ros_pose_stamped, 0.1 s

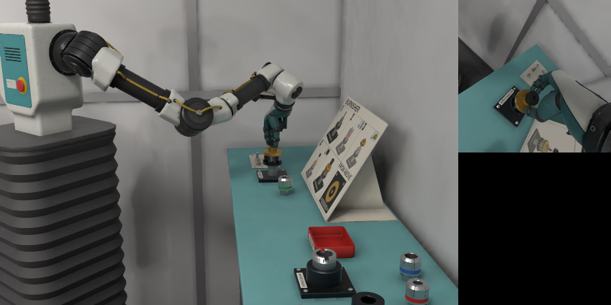R 546 -412 126, 0 -1 -100, 58 81 0, 37, tips 15 21 124, 24 73 126, 6 73 126, -10 43 56, -22 42 51. Base. Camera -884 -1444 578, 73 63 -27, 65 -76 -2
pose: {position: {x: 0.5464, y: -0.4122, z: 0.1263}, orientation: {x: 0.305, y: 0.952, z: -0.002, w: 0.002}}
gripper: {position: 0.0367}
thumb: {thumb_x: 0.0149, thumb_y: 0.0211, thumb_z: 0.1243}
index: {index_x: 0.0239, index_y: 0.0726, index_z: 0.1256}
middle: {middle_x: 0.0063, middle_y: 0.0730, middle_z: 0.1257}
ring: {ring_x: -0.0103, ring_y: 0.0426, ring_z: 0.0564}
little: {little_x: -0.0223, little_y: 0.0421, little_z: 0.0512}
base: {forward: 0.0000, left: 0.0000, turn_left: 0.000}

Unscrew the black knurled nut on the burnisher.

pose: {position: {x: 0.5452, y: -0.4114, z: 0.1274}, orientation: {x: 0.504, y: 0.864, z: 0.002, w: 0.000}}
gripper: {position: 0.0385}
thumb: {thumb_x: 0.0149, thumb_y: 0.0200, thumb_z: 0.1243}
index: {index_x: 0.0239, index_y: 0.0733, index_z: 0.1256}
middle: {middle_x: 0.0063, middle_y: 0.0739, middle_z: 0.1257}
ring: {ring_x: -0.0103, ring_y: 0.0416, ring_z: 0.0584}
little: {little_x: -0.0214, little_y: 0.0401, little_z: 0.0532}
